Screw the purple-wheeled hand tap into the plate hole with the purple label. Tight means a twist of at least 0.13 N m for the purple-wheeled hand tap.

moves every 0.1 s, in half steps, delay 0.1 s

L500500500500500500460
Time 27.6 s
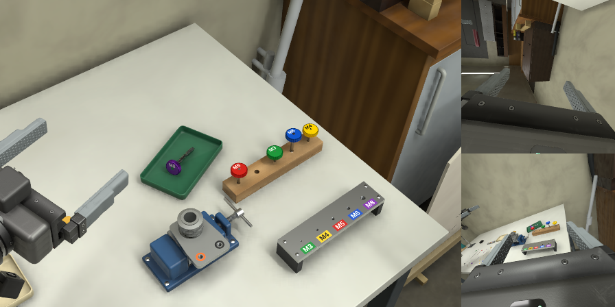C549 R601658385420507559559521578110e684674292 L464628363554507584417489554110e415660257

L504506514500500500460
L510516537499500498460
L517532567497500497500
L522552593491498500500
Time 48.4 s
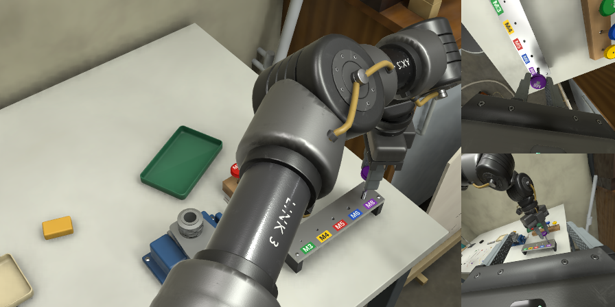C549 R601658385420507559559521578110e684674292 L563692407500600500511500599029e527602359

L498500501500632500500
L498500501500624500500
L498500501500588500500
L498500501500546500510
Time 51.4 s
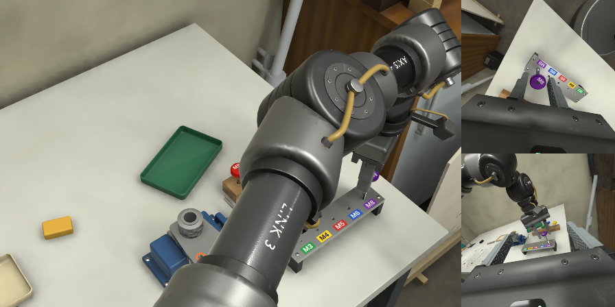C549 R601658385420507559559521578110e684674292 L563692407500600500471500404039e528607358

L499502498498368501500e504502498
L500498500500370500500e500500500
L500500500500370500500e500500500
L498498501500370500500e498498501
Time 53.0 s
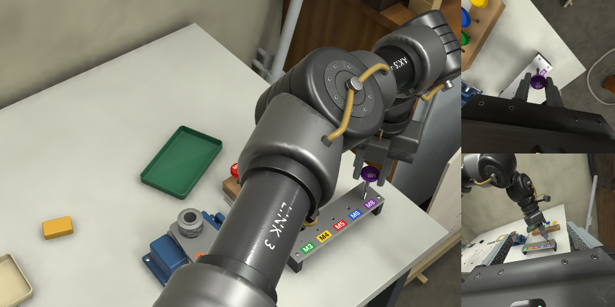C549 R601658385420507559559521578110e684674292 L563692407500600500583500444029e527605359

L500500500500630500500
L500500500500632500500e500490500
L500500500500632500500e502498499
L500500500500632500500e503502497
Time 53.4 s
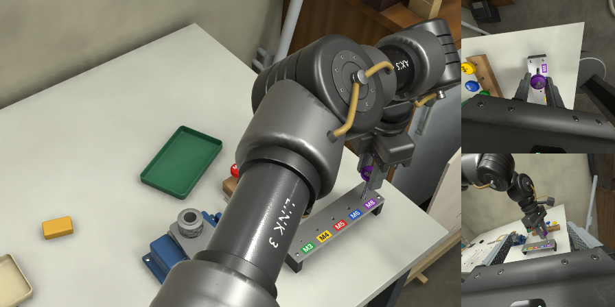C549 R601658385420507559559521578110e684674292 L563692407500600500520500402029e526602359

L500500500500630500500e503502501
L500500500500632500500e501498502
L499500498500632500500e500500500
L499500498500632500500e500502500
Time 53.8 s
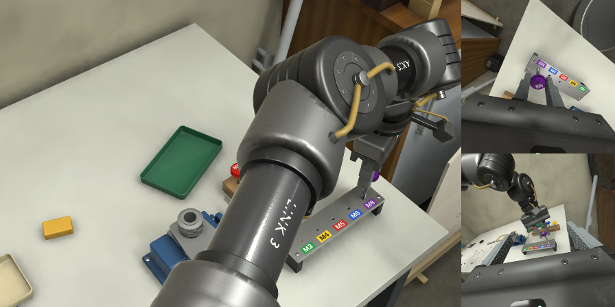C549 R601658385420507559559521578110e684674292 L563692407500600500437500423029e527602358

L499500498500632500500e499504503
L499500498500632500500e500502500
L499500498500632500500e498498501
L499500498500632500500e498498501
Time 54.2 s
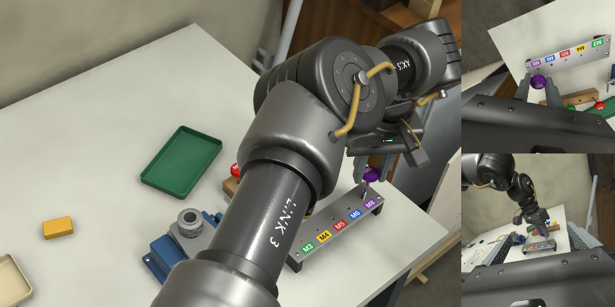C549 R601658385420507559559521578110e684674292 L563692407500600500400500500029e527602359

L499500498500632500500e498498501
L499500498500632500500e499500498
L499500498500632500500e499500498
L499500498500632500500e498500501
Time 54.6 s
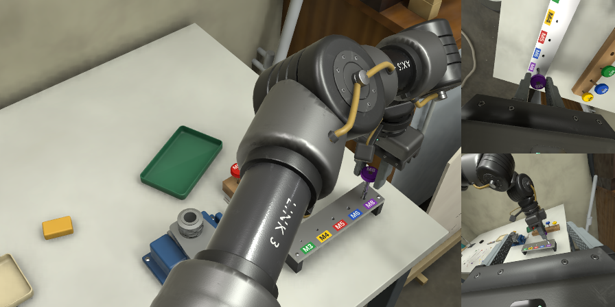C549 R601658385420507559559521578110e684674292 L563692407500600500437500578029e527602359

L499500498500632500500e497500499
L499500498500630500500e498500501
L499500498498632501500
L500500500498632501500e504486500
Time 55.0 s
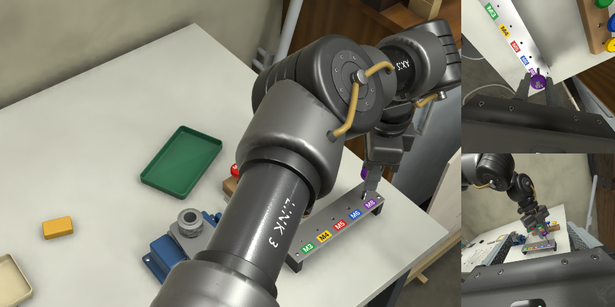C549 R601658385420507559559521578110e684674292 L563692407500600500531500595029e527601359

L500500500500632500500
L500500500500624500500
L498500501500586500500
L498500501500544500510
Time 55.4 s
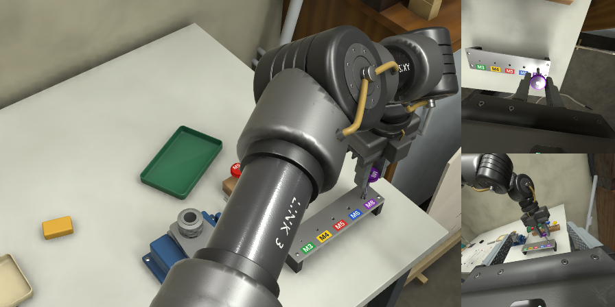C549 R601658385420507559559521578110e684674292 L563692407500600500587500549029e527598358

L500500500500516500500
hold
hold
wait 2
L500500500500450500500
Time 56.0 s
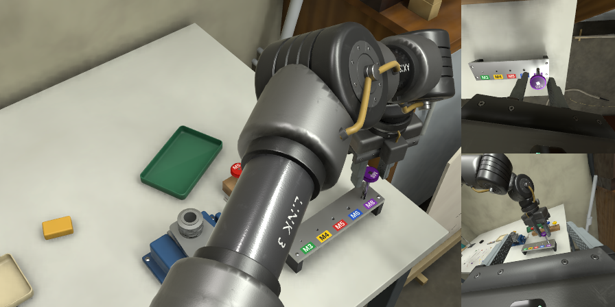C549 R601658385420507559559521578110e684674292 L563692407500600500593500538039e527597358

L500500500500400500500
L497500499500372500500
L497498499498370501500
L498500501498368501500
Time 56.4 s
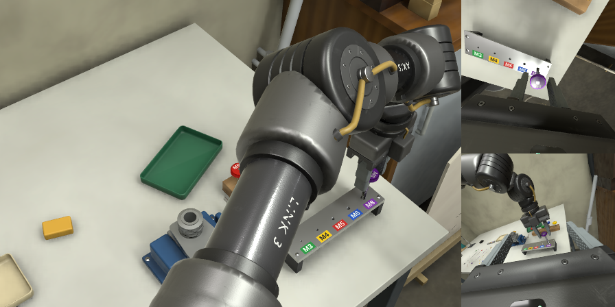C549 R601658385420507559559521578110e684674292 L563692407500600500552500586039e526601359

L500500500500368500500
L500500500501368502500
L497500499501370502500
L499500498500368500500e504514498
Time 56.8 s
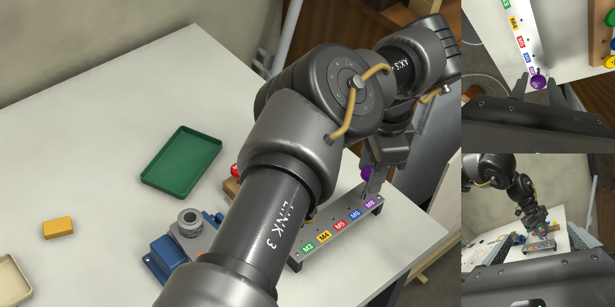C549 R601658385420507559559521578110e684674292 L563692407500600500466500594039e528607358

L499500498500368500500e496498502
L500500500500370500500e500498500
L500500500500368500500e500502500
L500498500500368500500e500502500
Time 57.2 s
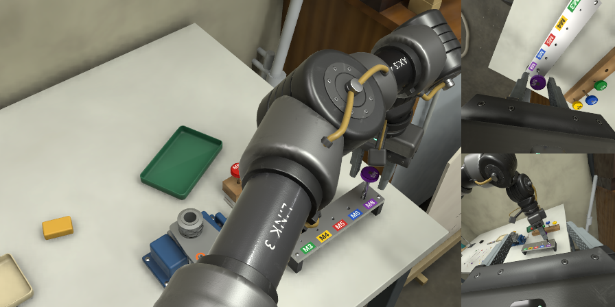C549 R601658385420507559559521578110e684674292 L563692407500600500409500543039e528607358

L500500500500370500500e497498499
L500500500500370500500e500500500
L500500500500370500500e500500500
L500498500500366500500e500500500
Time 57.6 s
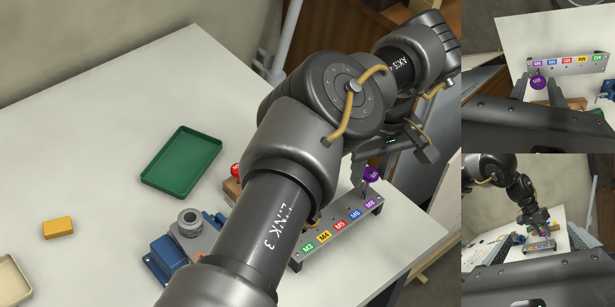C549 R601658385420507559559521578110e684674292 L563692407500600500410500457039e528607358

L499500498500366500500e500500500
Re500500500 L499500498498368501500e504500498
L497500499498370501500e503500497
L500500500500370500500e498500501
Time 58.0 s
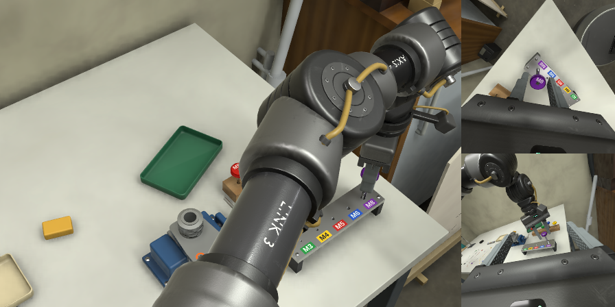C549 R601658385420507559559521578110e684674292 L563692407500600500478500402039e528607358

L501498502500368500500e498496501
L500500500500366500500e500500500
L499500498500366500500e500502500
L500498500500368500500e499500498
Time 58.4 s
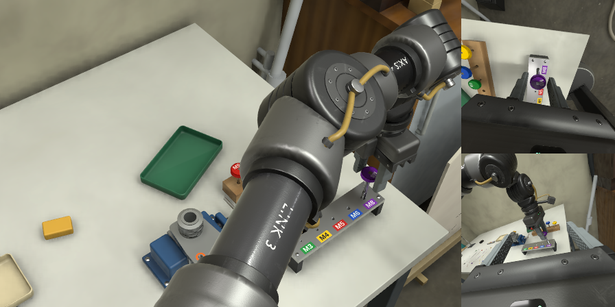C549 R601658385420507559559521578110e684674292 L563692407500600500570500429039e528607358

L498500501500376500486
L499502498500418500500e502508499
L499500498500464500500
hold
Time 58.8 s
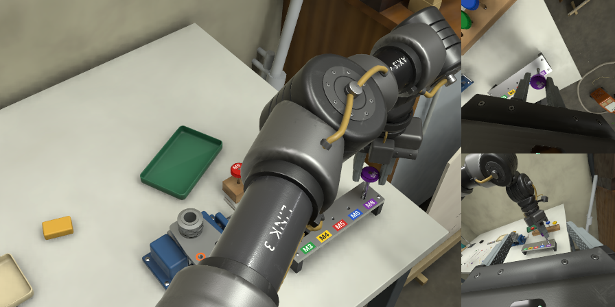C549 R601658385420507559559521578110e684674292 L563692407500600500599500487029e528608358

L500500500500508500500
L500500500500550500495
L500500500500596500500e489474505
L500500500500624500500
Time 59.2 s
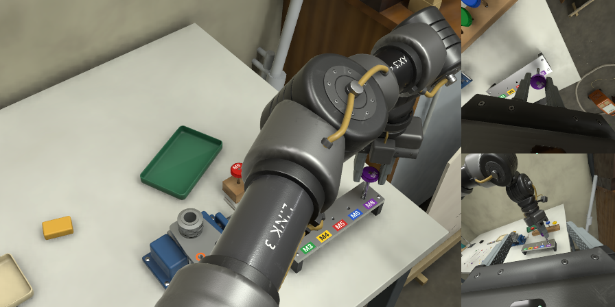C549 R601658385420507559559521578110e684674292 L563692407500600500598500479029e528608358

L500500500500630500500
L500500500500632500500e497484499
L500500500500630500500e501494497
L500500500500632500500e503502501
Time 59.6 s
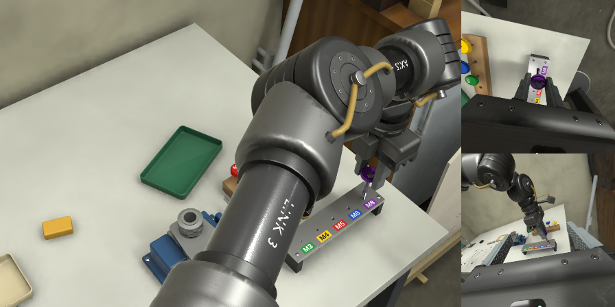C549 R601658385420507559559521578110e684674292 L563692407501600500539500408029e526602359

L500500500500632500500e504502498
L500500500500632500500e503500501
L499500498500632500500e500498500
L499500498500632500500e500500500
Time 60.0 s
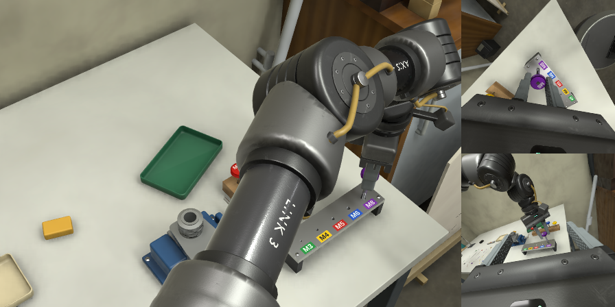C549 R601658385420507559559521578110e684674292 L563692407500600500453500412029e527602359

L499500498500632500500e500504500
L499500498500630500500e501504502
L499500498500632500500e500498500
L499500498500632500500e500496500
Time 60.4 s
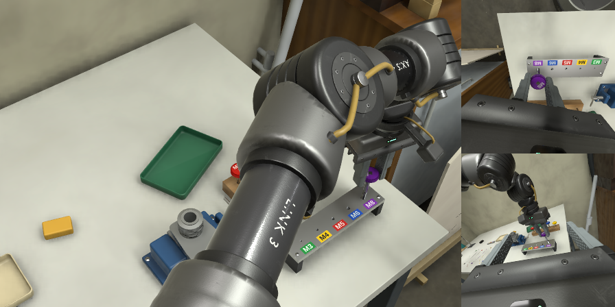C549 R601658385420507559559521578110e684674292 L563692407500600500405500470029e527603359

L499500498500632500500e500502500
L499500498500632500500e499504503
L499500498500632500500e498500501
L499500498500632500500e498498501
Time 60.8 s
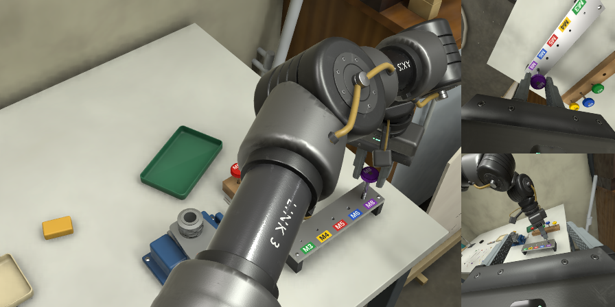C549 R601658385420507559559521578110e684674292 L563692407500600500423500564029e527603359

L499500498500632500500e498498501
L499500498499632498500e496498500
L499500498499632498500e497500499
L499500498500630500500
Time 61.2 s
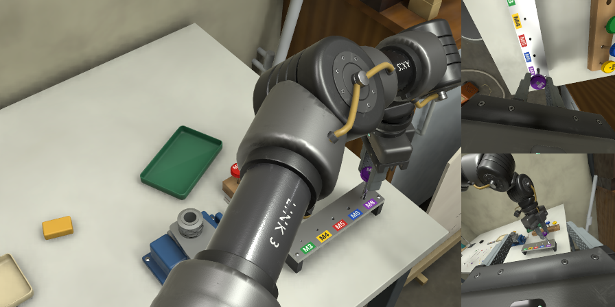C549 R601658385420507559559521578110e684674292 L563692407500600500491500600029e527602359

L500500500500630500500e500486500
L500500500500632500500
L500500500500624500500
L500500500500586500500
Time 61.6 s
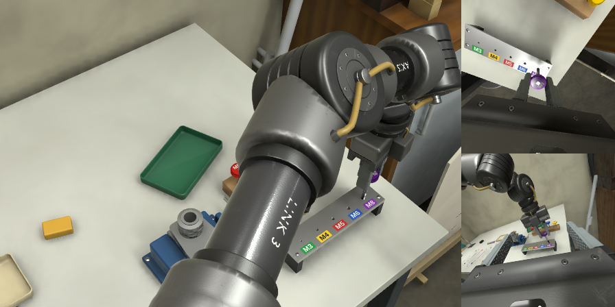C549 R601658385420507559559521578110e684674292 L563693407500600500579500562029e527599358

L500500500500546500510
L500500500500516500500
hold
hold
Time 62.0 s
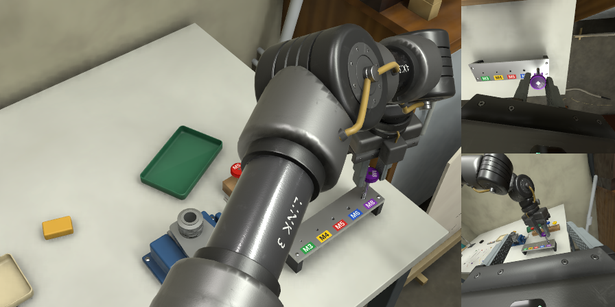C549 R601658385420507559559521578110e684674292 L563693407501600500594500535039e527597358

hold
hold
L500498500500450500500
L500500500500400500500
L498500501500372500500
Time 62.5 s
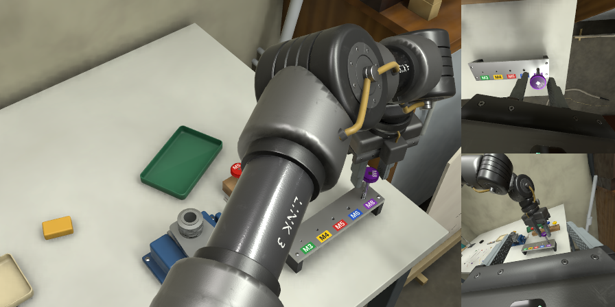C549 R601658385420507559559521578110e684674292 L563692407501600500585500553039e527599358

L497502499498368501500
L497500499498368501500
L499500498501368502500
L500500500501366502500
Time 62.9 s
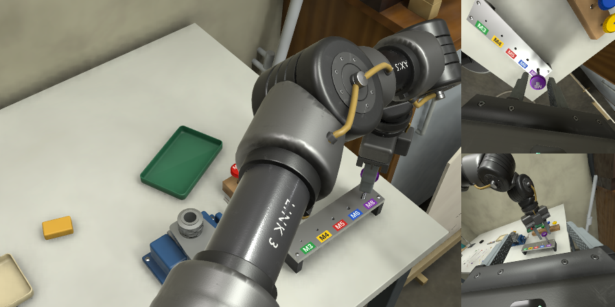C549 R601658385420507559559521578110e684674292 L563693407501600499523501597039e527603359

L500500500500370500500e505520498
L499500498500368500500e504514498
L500498500500368500500e501504497
L500500500500368500500e500500500
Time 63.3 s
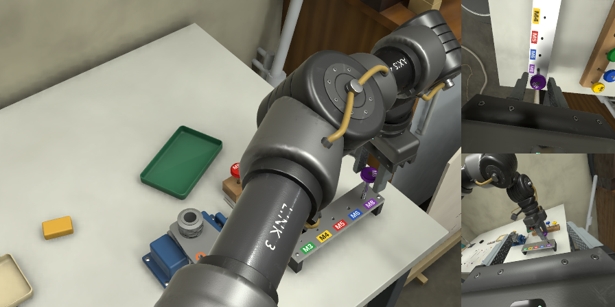C549 R601658385420507559559521578110e684674292 L563692407500600500429500571039e528608358

L500500500500370500500e500498500
L499500498500368500500e500500500
Re500500500 L500500500500368500500e502500499
L499502498498366501500e502498499
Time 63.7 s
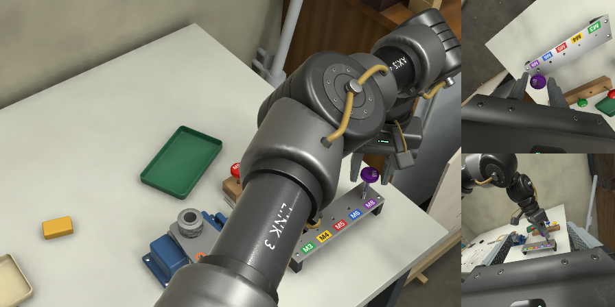C549 R601658385420507559559521578110e684673292 L563692407501600500401501490039e528608358

L500500500498368501500e504498498
L500498500500368500500e500500500
L500498500501368502500e502498499
L497500499500366500500e496502502
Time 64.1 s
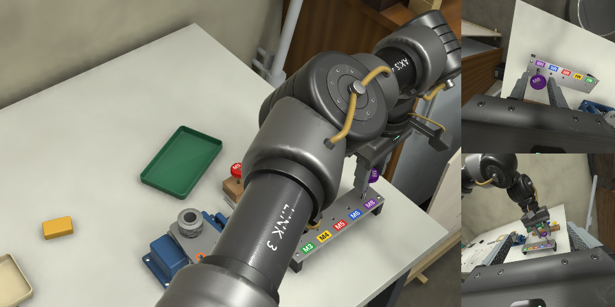C549 R601658385420507559559521578110e684674292 L563692407500600500436500423039e528607358

L499500498500368500500e496502502
L501498502500368500500e502498499
L499502498498368501500e504498498
L500498500500366500500e500500500
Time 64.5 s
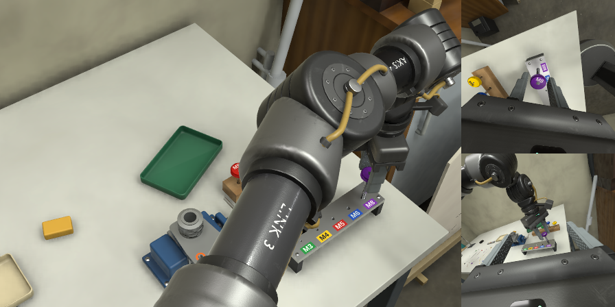C549 R601658385420507559559521578110e684674292 L563693407500600500521500402039e528608358

L500498500500368500500e499500498
L500500500500368500500e501502497
L498500501500376500486
L499500498500418500500
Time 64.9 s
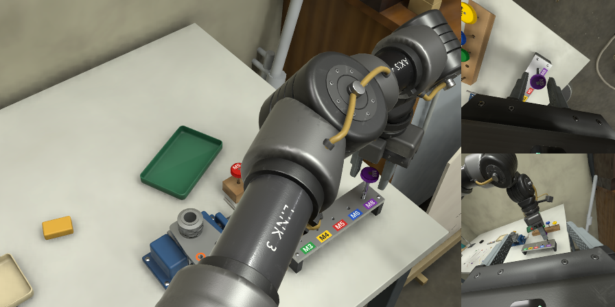C549 R601658385420507559559521578110e684674292 L563692407500600500590500456039e528608358

L499502498500462500500
hold
hold
hold
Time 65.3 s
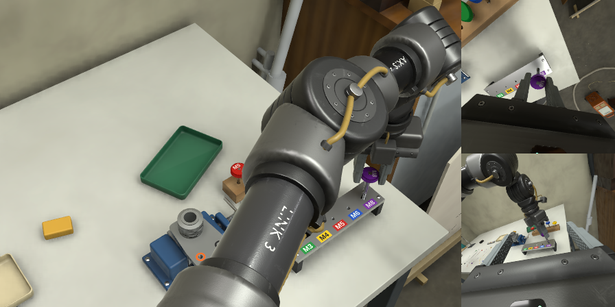C549 R601658385420507559559521578110e684674292 L563693407500600500600500491029e529609358

L500500500500510500495
L500500500500550500500
L500500500500596500500e491476504
L500500500500624500500
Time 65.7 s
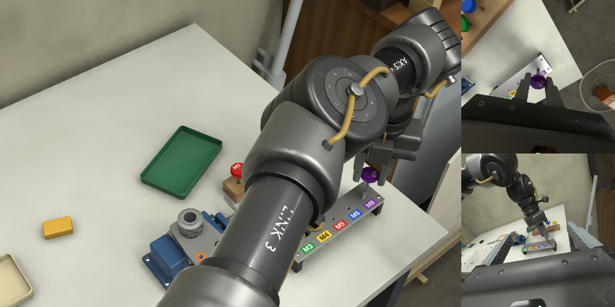C549 R601658385420507559559521578110e684674292 L563693407500600500596500471029e529609358

L500500500500632500500
L500500500500630500500
L500500500500630500500e498486501
L500500500500630500500e502500499
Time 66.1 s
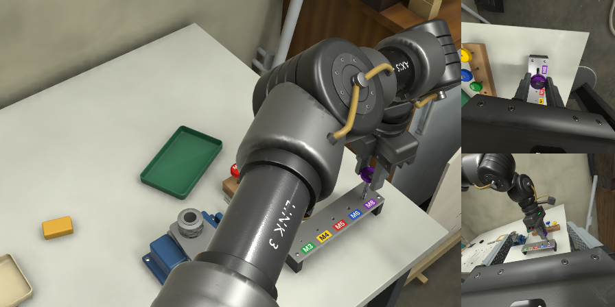C549 R601658385420507559559521578110e684674292 L563693407500600500528500404029e527602359

L500500500500630500500e502504499
L500500500500632500500e503504501
L500500500500632500500e501498502
L499500498500632500500e498498501
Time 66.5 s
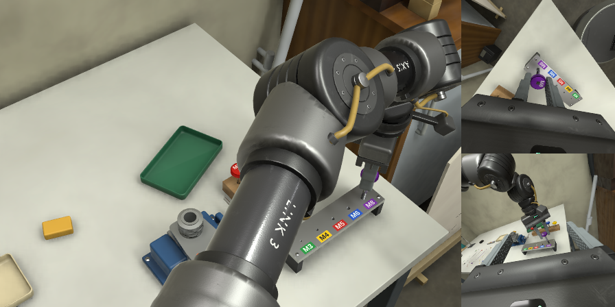C549 R601658385420507559559521578110e684674292 L563693407500600500443500418029e527603358

L499500498500630500500e498500501
L499500498500632500500e498500501
L499500498500632500500e499502503
L499500498500632500500e498498501
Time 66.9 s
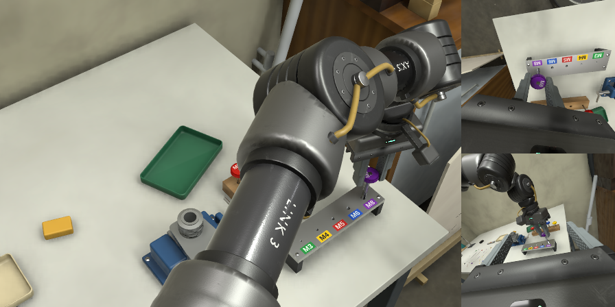C549 R601658385420507559559521578110e684674292 L563693407500600500402500481029e527603359

L499500498500632500500e499498498
L499500498500632500500e499502498
L499500498500632500500e499502498
L499500498500632500500e498500501
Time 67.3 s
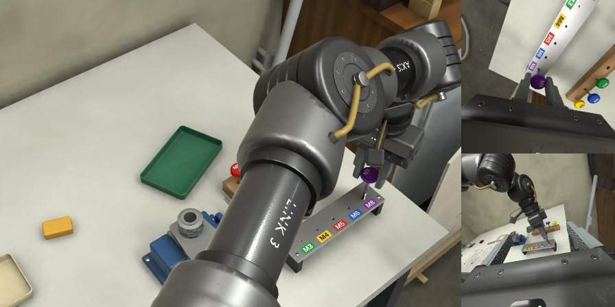C549 R601658385420507559559521578110e684674292 L563693407500600500423500564029e527603359

L499500498500632500500e498500501
L499500498500632500500e498502501
L499500498498632501500e504500500
L499500498500632500500
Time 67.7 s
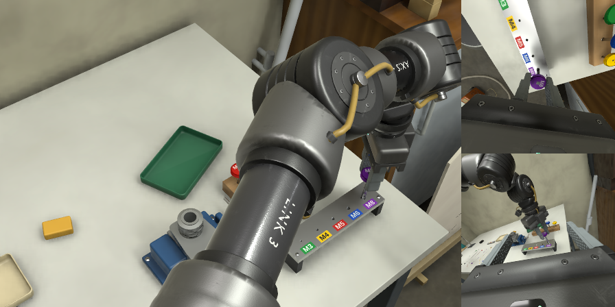C549 R601658385420507559559521578110e684674292 L563693407500600500501500600029e527603359

L500500500500632500500
L500500500500632500500
L498500501500624500500
L498500501500590500500
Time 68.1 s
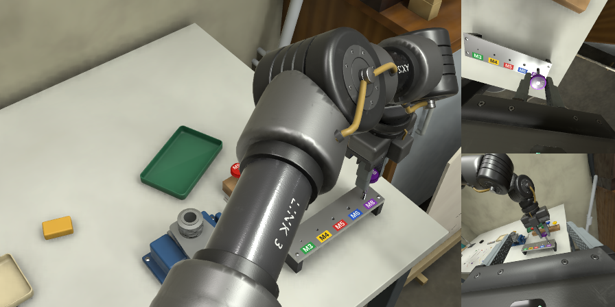C549 R601658385420507559559521578110e684675292 L563693407500600500578500562029e527599358

L498500501500546500510
L500500500501516502500
hold
hold
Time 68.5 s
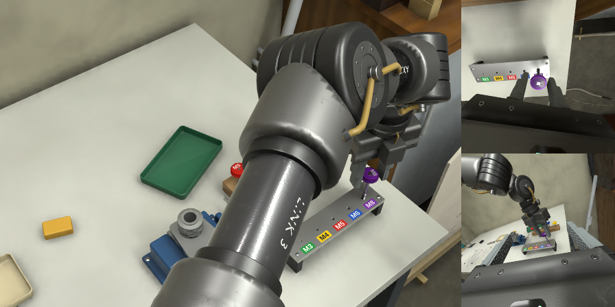C549 R601658385420507559559521578110e684675292 L563693407500600500594500535039e528596358

hold
hold
hold
L498500501500450500500
L500500500500400500500
